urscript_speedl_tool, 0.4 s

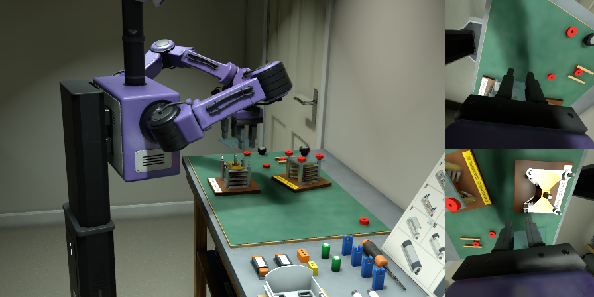R 88 533 1736, 1 100 -1, -90 1 -43, 28. L 33 533 1851, 0 100 2, 90 0 43, 27. Base. Camera 673, 0 30 95, 100 -2 0

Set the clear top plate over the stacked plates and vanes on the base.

speedl(in_tool([0.160, 0.108, -0.017, 0.00, 0.01, 0.35]), a=5) # right
rq_move(179) # right
speedl(in_tool([-0.163, -0.065, -0.019, -0.02, -0.02, 0.36]), a=5) # left
rq_move(181) # left
set_base([0.000, 0.000, 0.000])
